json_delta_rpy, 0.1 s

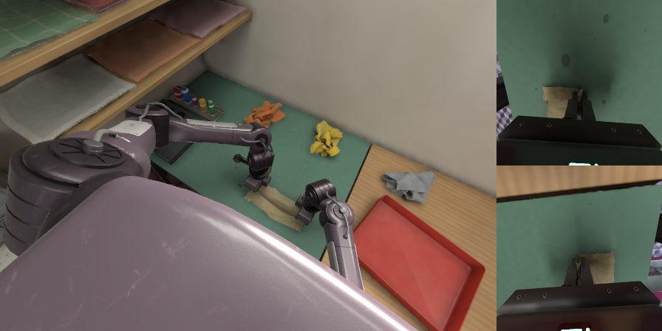R 403 -3 13, -2 -1 -100, -100 -1 2, 4. L 401 200 14, -2 0 -100, 100 0 -2, 6. Base. Head 35 59. Camera 109 40 748, 42 29 -86, 57 -82 0

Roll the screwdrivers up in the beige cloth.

{"right": {"position": {"x": 0.2, "y": -0.1, "z": 4.6}}, "left": {"position": {"x": 0.2, "y": -0.1, "z": 4.8}}}
